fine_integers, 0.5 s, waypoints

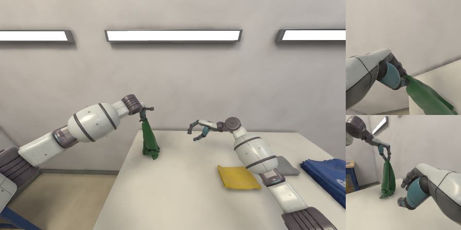R 770 -132 1024, -9 64 -76, 76 54 36, 37, tips 21 29 153, 30 87 154, 6 87 154. L 873 212 1100, 28 4 -96, -95 -14 -28, 0, tips 21 -42 154, 30 -63 155, 11 -62 155. Base. Head 0 30. Camera 172 0 1524, 87 0 -50, 0 -100 0
77025,-13204,102434,-10810,-24182,-8181,3691,2102,2945,15336,2961,8674,15430,592,8677,15440,87277,21240,109961,-22100,19000,-2717,0,2146,-4200,15441,2999,-6250,15473,1074,-6189,15539,0,0,0,7,5221

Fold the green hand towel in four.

76965,-13392,103928,-11475,-21434,-9723,3705,2119,2889,15260,2959,8678,15427,594,8682,15436,85734,18360,118278,-21197,18986,-3539,0,2564,-8305,13667,2846,-3806,14287,674,-4865,14730,4,12,2,7,5241
